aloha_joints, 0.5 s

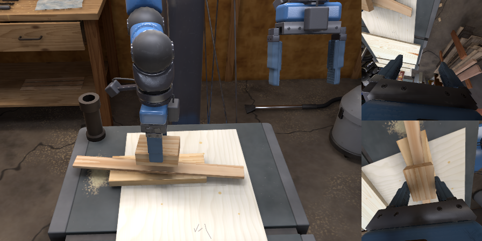R joints 16 18 93 0 -111 -78, 521 -343 92, 0 0 -100, -88 47 0, 63. L joints -31 47 76 -4 -98 9, 662 -117 283, 39 -16 -91, 36 93 -1, 94. Torso joints 735. Camera 1059 -526 599, -72 32 -61, 40 91 0
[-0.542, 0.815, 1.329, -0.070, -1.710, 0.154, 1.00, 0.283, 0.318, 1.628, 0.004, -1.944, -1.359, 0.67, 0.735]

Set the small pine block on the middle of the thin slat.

[-0.542, 0.815, 1.329, -0.071, -1.710, 0.154, 1.00, 0.290, 0.310, 1.580, 0.005, -1.889, -1.349, 0.56, 0.735]
